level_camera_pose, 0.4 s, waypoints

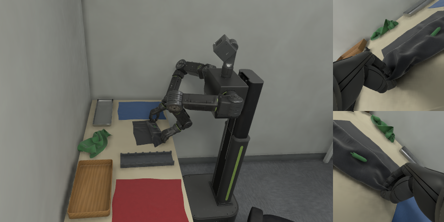R -20 1056 1562, -12 99 -9, -95 -14 -27, 5, tips 13 28 104, 18 47 105, 3 45 105, -10 41 102, -23 47 92. L 62 1054 1346, -20 98 8, 94 17 31, 5, tips 13 -27 104, 17 -45 106, 3 -45 105, -10 -44 103, -23 -47 92. Base. Camera 1069, 4 52 85, 100 -7 0
R495764640488599491405486473005t500500500i500500500m500500500r500500500l500500500 L516764587480598508594517531005t500500500i500500500m500500500r500500500l500500500 B500500500

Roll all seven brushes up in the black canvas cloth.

R495764640488599491405486473000t499507500i500492499m500493500r500497500l500493500 L516764587480598508594517531000t500493500i500507498m500508500r500506500l500508500
